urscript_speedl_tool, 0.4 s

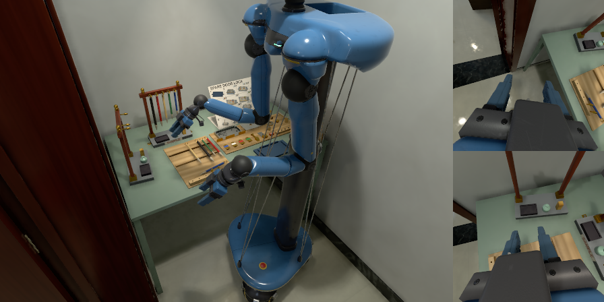R -290 802 1202, -69 69 -20, -38 -10 92, 36. L -100 788 736, -66 75 9, 0 -11 99, 62. Base. Camera 1851, -1 61 79, 100 1 0

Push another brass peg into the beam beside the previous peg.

speedl(in_tool([-0.158, -0.161, -0.055, 0.09, -0.67, 0.04]), a=5) # right
rq_move(156) # right
speedl(in_tool([0.000, 0.000, 0.000, 0.00, 0.00, 0.00]), a=5) # left
rq_move(89) # left
set_base([0.000, 0.000, 0.000])
